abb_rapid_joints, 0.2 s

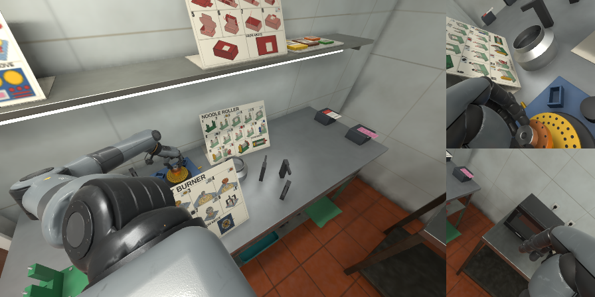R joints 46 99 -13 100 -86 83 -159, 511 -330 586, 0 0 -100, 100 0 0, 96, tips 17 -13 122, 29 106 123, 6 107 125, -18 107 121. L joints -46 55 31 88 100 -48 -54, 232 671 118, -1 1 -100, -100 9 1, 20, tips 17 -27 123, 25 -66 125, 6 -63 124, -13 -40 66. Torso joints 856. Base. Head 54 43. Camera 99 68 767, 43 60 -68, 81 -58 0
T_ROB_R: MoveAbsJ [45.6,99.0,-13.2,99.8,-85.5,83.2,-159.2], vmax, fine, tool0;
T_ROB_R: g_MoveTo 96.0;
T_ROB_R: Set_thumb [16.8,-12.7,121.9];
T_ROB_R: Set_index [29.1,106.0,123.5];
T_ROB_R: Set_middle [5.6,107.0,124.6];
T_ROB_R: Set_ring [-18.0,106.8,121.1];
T_ROB_L: MoveAbsJ [-46.1,54.8,30.7,87.8,99.5,-47.7,-54.3], vmax, fine, tool0;
T_ROB_L: g_MoveTo 20.3;
T_ROB_L: Set_thumb [16.6,-27.4,123.0];
T_ROB_L: Set_index [25.2,-65.5,124.9];
T_ROB_L: Set_middle [5.6,-63.0,124.2];
T_ROB_L: Set_ring [-13.1,-40.3,66.4];
Set_torso [856.4];
Set_base [0.0,0.0,0.0];
Set_head [54.5,42.9];

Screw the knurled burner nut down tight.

T_ROB_R: MoveAbsJ [45.8,98.8,-13.3,99.7,-85.7,83.2,-159.3], vmax, fine, tool0;
T_ROB_L: MoveAbsJ [-35.8,58.3,29.4,74.3,106.4,-67.3,-81.2], vmax, fine, tool0;
T_ROB_L: g_MoveTo 4.1;
T_ROB_L: Set_thumb [22.6,-69.4,103.0];
T_ROB_L: Set_index [23.2,-41.5,114.9];
T_ROB_L: Set_middle [5.6,-43.0,113.2];
T_ROB_L: Set_ring [-13.1,-40.3,63.8];
Set_base [-0.1,0.0,0.0];
